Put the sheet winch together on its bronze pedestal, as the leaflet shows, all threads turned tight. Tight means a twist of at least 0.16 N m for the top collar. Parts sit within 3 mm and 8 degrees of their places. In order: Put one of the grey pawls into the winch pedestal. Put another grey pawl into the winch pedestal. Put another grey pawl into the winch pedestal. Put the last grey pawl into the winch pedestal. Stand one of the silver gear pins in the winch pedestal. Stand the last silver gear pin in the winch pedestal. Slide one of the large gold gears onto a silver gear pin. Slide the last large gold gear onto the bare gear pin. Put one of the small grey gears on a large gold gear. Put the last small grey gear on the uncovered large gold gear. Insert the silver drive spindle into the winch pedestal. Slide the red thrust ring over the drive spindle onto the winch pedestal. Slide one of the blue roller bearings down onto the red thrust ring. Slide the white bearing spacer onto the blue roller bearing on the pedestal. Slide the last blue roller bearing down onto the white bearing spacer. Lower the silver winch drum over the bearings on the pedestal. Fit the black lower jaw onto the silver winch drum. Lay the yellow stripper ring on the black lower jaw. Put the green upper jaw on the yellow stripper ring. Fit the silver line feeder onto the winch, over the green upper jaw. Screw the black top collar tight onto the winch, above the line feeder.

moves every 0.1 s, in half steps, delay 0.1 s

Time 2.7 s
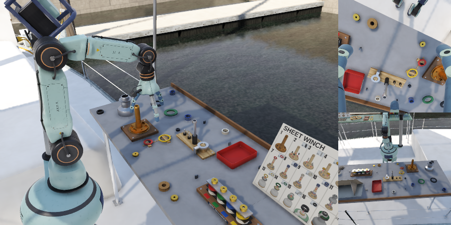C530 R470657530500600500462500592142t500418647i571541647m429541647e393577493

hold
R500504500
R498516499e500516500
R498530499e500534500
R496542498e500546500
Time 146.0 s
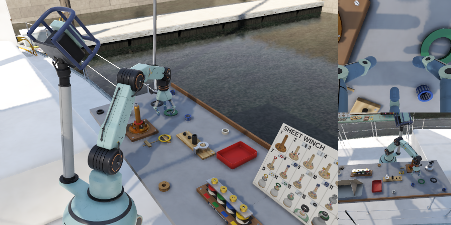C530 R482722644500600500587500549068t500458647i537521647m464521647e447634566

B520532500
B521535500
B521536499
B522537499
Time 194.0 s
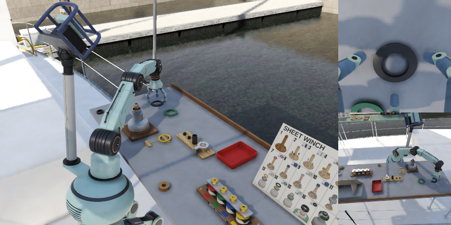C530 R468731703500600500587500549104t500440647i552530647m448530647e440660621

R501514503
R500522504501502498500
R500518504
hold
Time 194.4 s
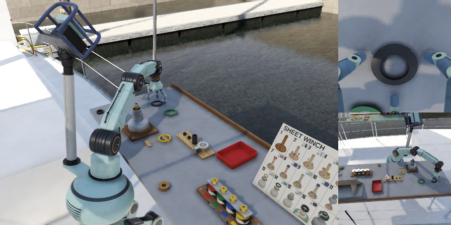C530 R468733704500600500588500548104t500440647i552530647m448530647e440660622

hold
hold
R497506501
R497512501499498502500
R497514501
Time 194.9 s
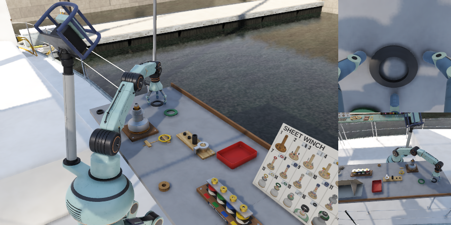C530 R468735704500600500588499548104t500440647i552530647m448530647e440661622

R499512502
R500510500
hold
hold
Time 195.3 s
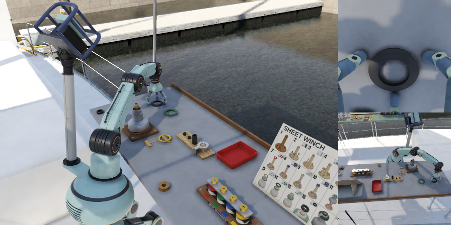C530 R467736704500600500587500549104t500440647i552530647m448530646e440662622

R500510500t500505500i496498500m505497500
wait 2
Rt500504500i495497500m506497501
hold
Ri495497500
Rt500497500i495497500m501499500
R497510501i495497500
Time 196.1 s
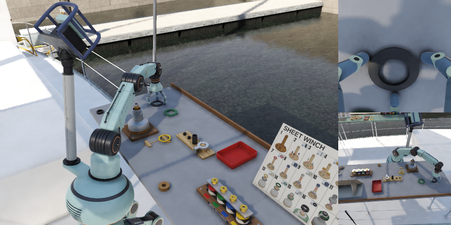C530 R468737704500600500587500549098t500444647i548528646m449529646e440662622

Ri495497500
Ri495497501
Ri495497501
hold
Rt500508500i490494500m512494501
Rt500526497i470482493m533482495
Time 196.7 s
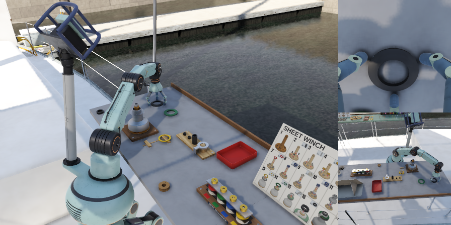C530 R467737704500600501587499549099t500442647i547527646m448529646e440661622

R498512499t500541491i453473481m550472484
R499514502t500538488i459476478m547473480
Rt500532490i461478480
Rt500532489i460478479m544475480
